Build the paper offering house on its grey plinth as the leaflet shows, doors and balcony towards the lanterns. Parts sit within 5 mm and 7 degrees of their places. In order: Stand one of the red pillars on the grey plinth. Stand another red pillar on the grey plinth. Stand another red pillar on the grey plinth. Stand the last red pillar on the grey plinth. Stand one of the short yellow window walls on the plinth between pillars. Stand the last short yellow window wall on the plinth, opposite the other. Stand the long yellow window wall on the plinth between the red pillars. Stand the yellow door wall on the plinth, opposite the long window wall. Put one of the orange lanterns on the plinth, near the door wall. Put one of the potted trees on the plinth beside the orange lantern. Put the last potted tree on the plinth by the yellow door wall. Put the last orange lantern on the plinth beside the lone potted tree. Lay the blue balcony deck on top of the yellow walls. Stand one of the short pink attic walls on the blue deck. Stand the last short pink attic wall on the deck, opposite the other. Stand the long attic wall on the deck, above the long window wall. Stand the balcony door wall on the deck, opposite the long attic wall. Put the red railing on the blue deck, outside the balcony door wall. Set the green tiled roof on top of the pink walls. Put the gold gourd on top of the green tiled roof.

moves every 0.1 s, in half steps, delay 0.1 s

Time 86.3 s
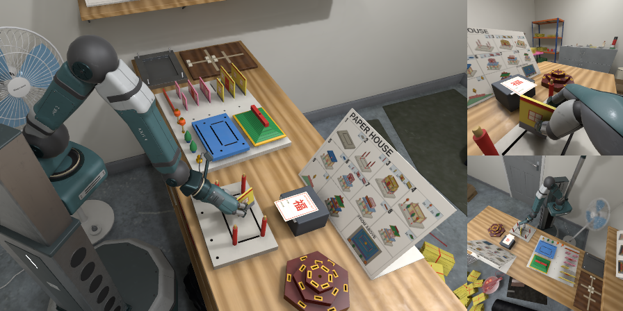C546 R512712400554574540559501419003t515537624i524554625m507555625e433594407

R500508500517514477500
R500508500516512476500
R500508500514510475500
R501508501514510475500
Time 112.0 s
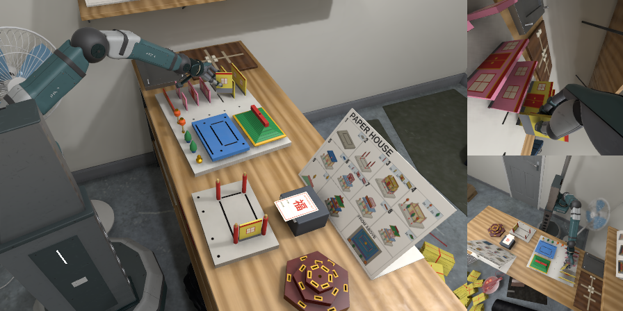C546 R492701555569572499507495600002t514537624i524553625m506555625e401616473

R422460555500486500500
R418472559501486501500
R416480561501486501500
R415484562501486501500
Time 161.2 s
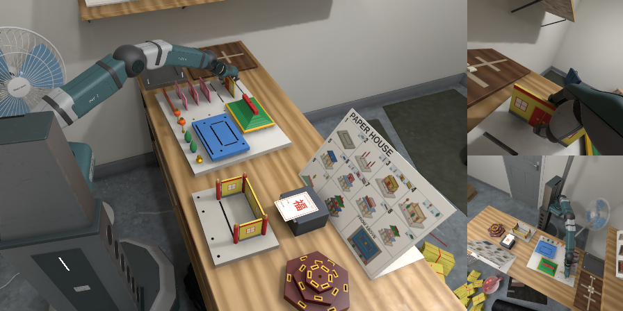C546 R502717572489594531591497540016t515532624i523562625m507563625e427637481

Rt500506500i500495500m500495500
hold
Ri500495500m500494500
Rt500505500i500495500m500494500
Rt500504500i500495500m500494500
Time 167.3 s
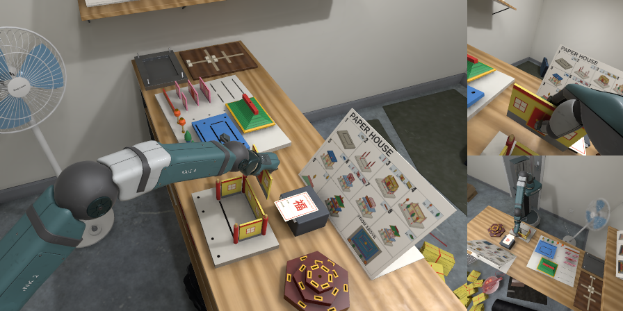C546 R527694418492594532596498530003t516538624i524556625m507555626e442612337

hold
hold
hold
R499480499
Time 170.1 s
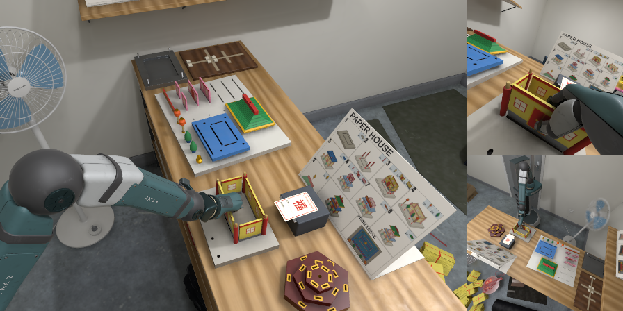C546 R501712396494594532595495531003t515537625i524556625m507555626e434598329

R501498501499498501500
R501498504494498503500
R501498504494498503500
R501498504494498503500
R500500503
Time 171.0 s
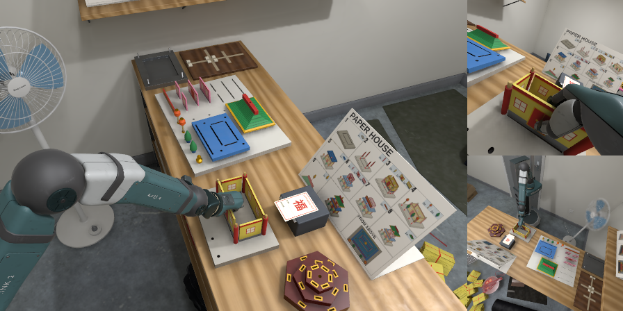C546 R501714397491596528594499533003t515537625i524556625m507555626e435600330

hold
hold
R500506500
R500510500
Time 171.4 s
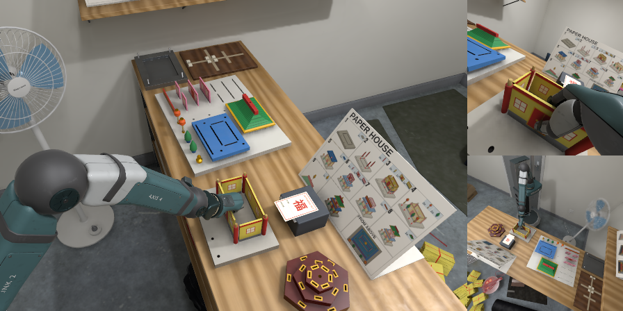C546 R501714397491596528594499533003t515537625i524556625m507555626e435600331

R500512500
R500512500
hold
hold
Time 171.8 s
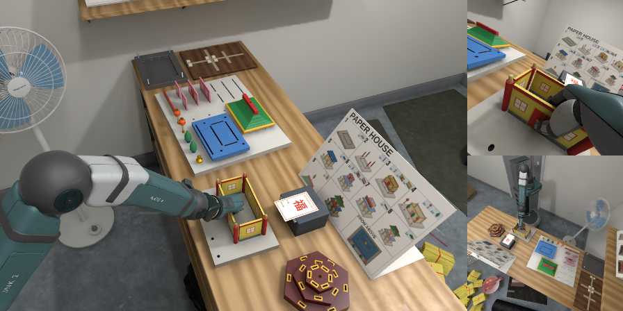C546 R501717397491596528594499533003t515537625i524555625m507555626e436601331

hold
Rm500499500
Rt500501500i500499500m500499500
Rt500498500i500502500m500502500
Rt500495500i500505500m500505500
Rt500493500i500507500m500508500
Rt500495500m500506500
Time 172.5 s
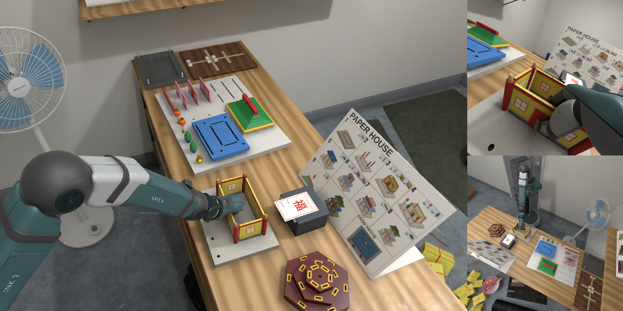C546 R501717397491596528594499533009t515534625i524558625m507558626e436601331

Rt500498500
hold
R500492500
R500476500
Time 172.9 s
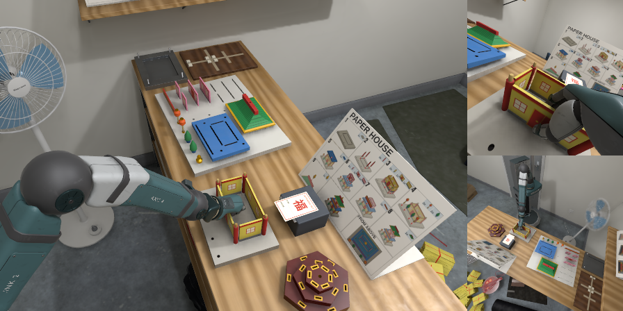C546 R501717397491596528594499533017t515531625i524562625m507563626e435601331

R500454500
R500434500
R507428501500498497500
R521430507497494492500
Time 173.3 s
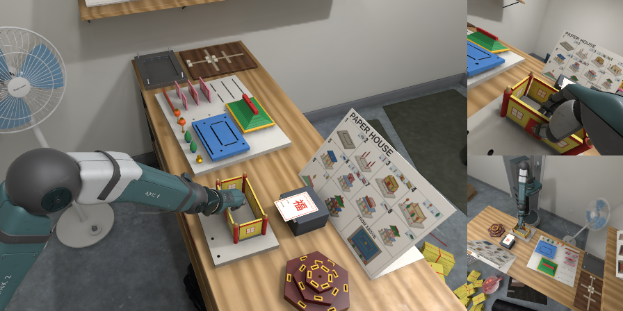C546 R501706397492596528594498533017t515531625i524563625m507563626e431595327

R540444514494488486500t500492500i500508500m500508500
R555462521492484480500
R565474526492480477500
R569480527490480476500
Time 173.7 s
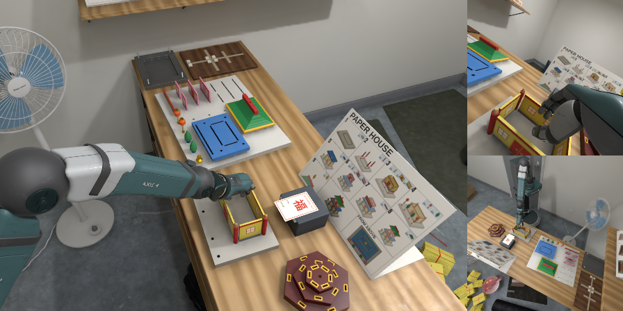C546 R511695400500597524590490543030t515525625i524569625m507569626e433596327

R568482526490480476500
R565484523490482476500
R555488519492486477500
R541492513494490483500
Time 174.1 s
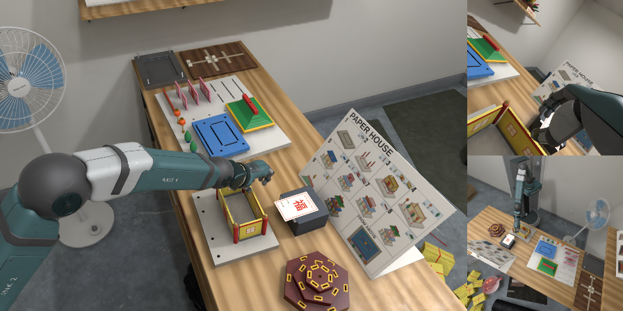C546 R525692405514598517580479556032t515523625i524570625m507571626e438602330

R524494507497494489500
hold
hold
R500500500500500500500
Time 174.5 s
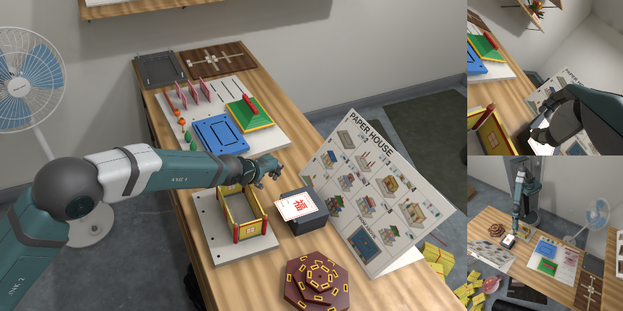C546 R530690406520597515576475560032t515523625i524570625m507571626e439604331

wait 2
B503500504
B513500514
B527501529
R496504507 B541502544
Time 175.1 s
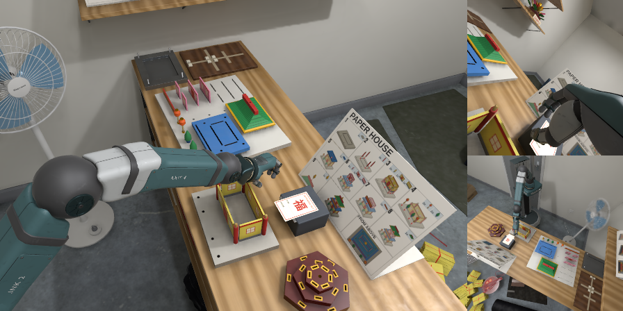C546 R527690413519597516575475561032t515523625i524570625m507571626e436604338

B551502555
R499500501 B558503561
B561504566
B560504565
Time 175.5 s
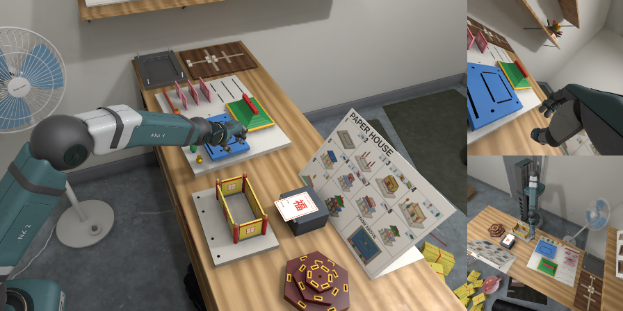C546 R498691457516597519563475573032t515523625i524570625m507571626e421604369

B555503558
B547502548
B536502537
R501498499 B522501524
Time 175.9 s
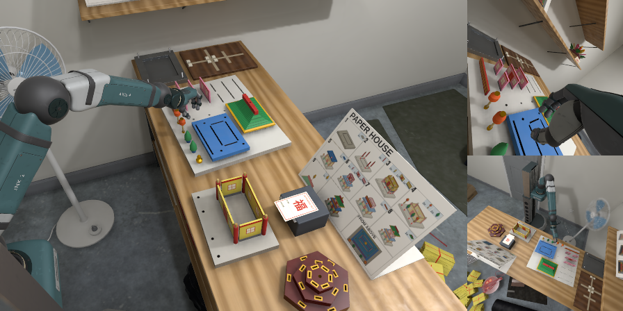C546 R463691495513597521550475583032t515523625i524570625m507571626e404604393

R503498497
R506498494
hold
hold
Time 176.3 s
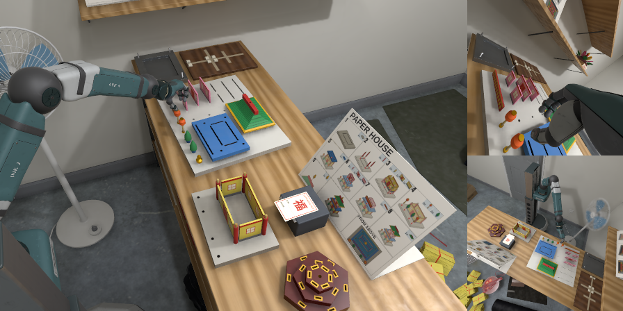C546 R458691499512597522548475584032t515523625i524570625m507571626e402604395

hold
hold
R501514499
R499534499
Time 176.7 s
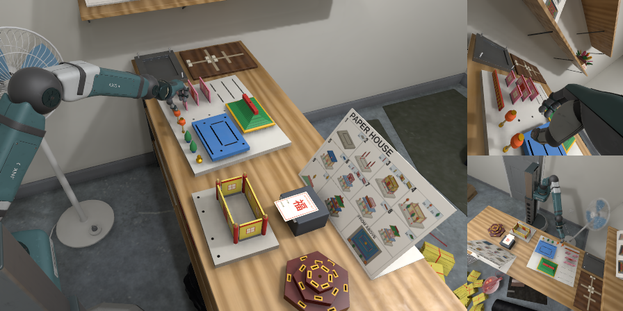C546 R458691500513597522548475584032t515523625i524570625m507571626e402604396

R500556497
R500568497
R500570497
R500558500
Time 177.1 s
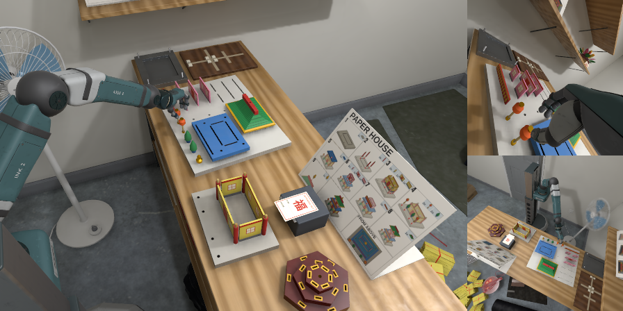C546 R457703499512597521548475584032t515523625i524570625m507571626e404610400

R500542500
R500530500
R500516500
hold
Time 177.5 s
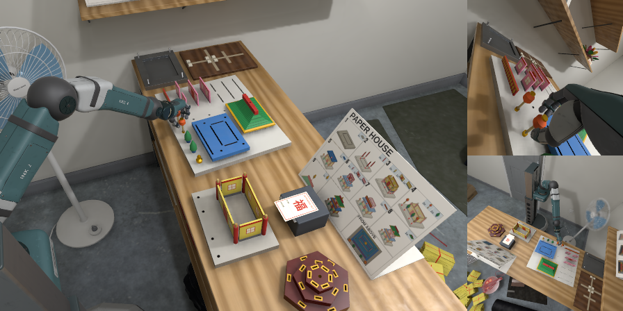C546 R457712499512597521548475584032t515523625i524570625m507571626e405614402

hold
Rt500506500i500495500m500494500
hold
Rt500506500i500495500m500494500
Rt500505500i500494500m500495500
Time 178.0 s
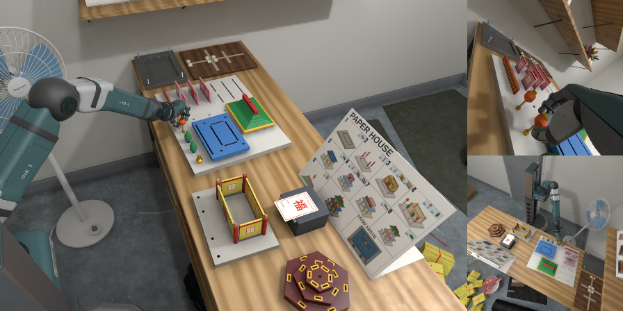C546 R457712499513597522548475584023t515528625i524566625m507566626e406614402

Rt500503499i499499500m499498499
Rt500505498i499499499m499498498
Rt500506498
Rt500508498i500496499m500495499
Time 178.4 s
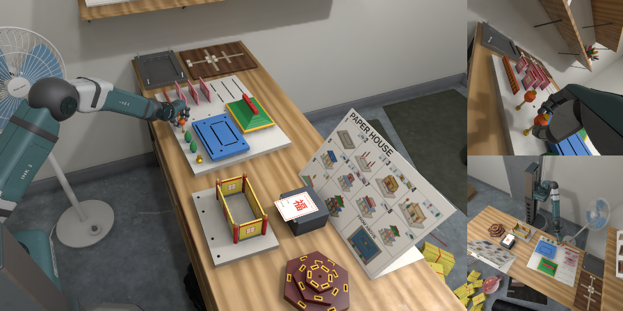C546 R457712499513597522548475584021t515529624i524565625m506565625e405614402

Rt500507499
hold
Rt500508499
R500492500t500508498
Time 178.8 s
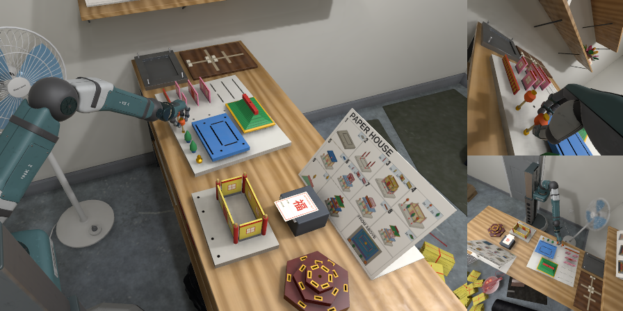C546 R457712499513597522548475584020t515529625i524564625m506564626e406614402

R500478500
R500456497i499496499
R501436493500502500500t500508498m500495498
R507424476t500509498
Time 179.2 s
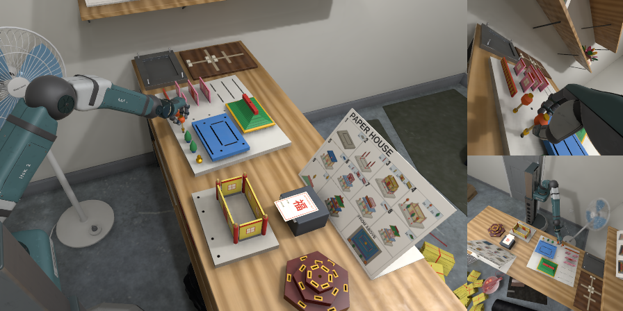C546 R457705499513597522548475584019t515529625i524564625m506564626e404609399

R513420453500506500500
R519434428499508501500
R526462410499512501500
R529488398500514500500
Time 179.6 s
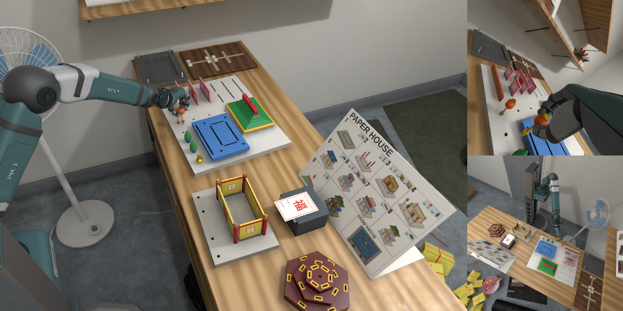C546 R460691487513597521552475581019t515529625i524563625m506563625e402597388

R530502394500514500500
R530508394499514501500
R531510393499516501500
R533512391499516501500
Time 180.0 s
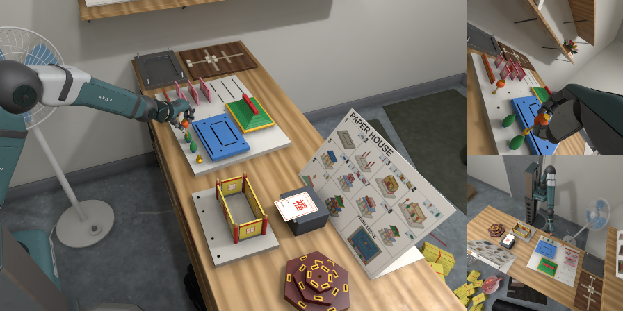C546 R466691465516597520561475575019t515529625i524563625m506563625e401589377

R531510393497516500500
R531510393497518500500
R533510391500520500500
R533510391500520500500
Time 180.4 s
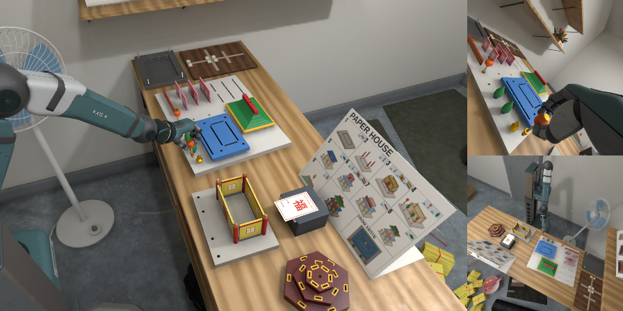C546 R472693443518597517570475567019t515529625i524563625m506563625e401585368

R531510393497520500500
R533510391497520500500
R533510391500522500500
R533508391500522500500
